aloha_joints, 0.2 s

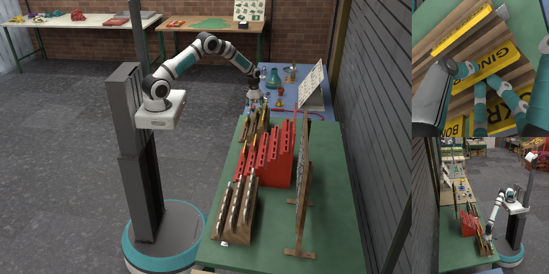R joints -42 57 76 -6 43 51, 562 431 126, 10 -1 -99, 99 -8 10, 19, tips 0 -18 146, 113 -37 129, 11 14 147, -11 14 147, -113 -36 129. Torso joints 796. Base. Camera 569 -1501 1144, -15 83 -54, 99 15 -5
[-0.737, 0.992, 1.323, -0.112, 0.756, 0.897, 0.12, 0.000, -0.018, 0.146, 0.113, -0.037, 0.129, 0.011, 0.014, 0.147, -0.011, 0.014, 0.147, -0.113, -0.036, 0.129, 0.796, 0.000, 0.000, 0.000]

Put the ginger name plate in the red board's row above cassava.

[-0.736, 1.003, 1.323, -0.113, 0.743, 0.898, 0.12, 0.000, -0.018, 0.146, 0.113, -0.036, 0.129, 0.011, 0.014, 0.147, -0.011, 0.014, 0.147, -0.113, -0.036, 0.129, 0.796, 0.000, 0.000, 0.000]
